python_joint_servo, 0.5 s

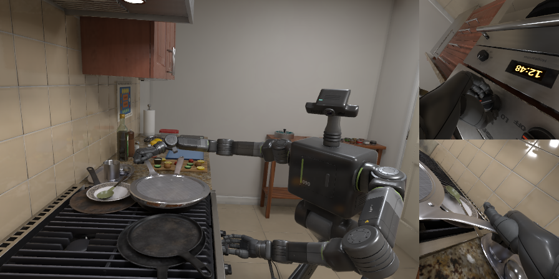R joints 67 71 -50 57 112 -36 -42, 619 -613 985, 52 2 -86, 85 8 52, 0, tips 64 96 79, 23 43 61, 5 46 59, -12 44 53, -29 46 54. L joints 81 20 -123 104 -47 -31 10, 455 -108 802, 85 -53 1, 46 74 49, 30, tips 14 -25 124, 20 -71 125, 3 -69 124, -12 -64 122, -28 -66 109. Torso joints 241. Base. Camera 994 549 1417, -55 -81 -22, -83 55 6
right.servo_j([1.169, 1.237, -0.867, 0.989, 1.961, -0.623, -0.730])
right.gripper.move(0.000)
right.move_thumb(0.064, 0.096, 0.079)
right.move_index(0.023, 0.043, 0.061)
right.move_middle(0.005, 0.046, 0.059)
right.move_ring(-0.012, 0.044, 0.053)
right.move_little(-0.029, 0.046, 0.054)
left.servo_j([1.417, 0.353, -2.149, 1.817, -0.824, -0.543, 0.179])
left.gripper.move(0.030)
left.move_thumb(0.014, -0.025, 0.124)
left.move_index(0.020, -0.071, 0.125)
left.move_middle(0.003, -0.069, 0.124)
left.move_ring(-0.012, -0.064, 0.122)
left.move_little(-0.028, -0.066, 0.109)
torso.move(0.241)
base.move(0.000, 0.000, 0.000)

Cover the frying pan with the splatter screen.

right.servo_j([1.166, 1.226, -0.857, 0.963, 1.981, -0.638, -0.738])
right.move_thumb(0.064, 0.095, 0.079)
right.move_index(0.023, 0.044, 0.057)
right.move_middle(0.005, 0.047, 0.056)
right.move_ring(-0.012, 0.046, 0.052)
right.move_little(-0.029, 0.046, 0.053)
left.servo_j([1.416, 0.346, -2.147, 1.811, -0.820, -0.541, 0.179])
left.gripper.move(0.015)
left.move_thumb(0.019, -0.066, 0.105)
left.move_index(0.020, -0.044, 0.116)
left.move_middle(0.004, -0.055, 0.118)
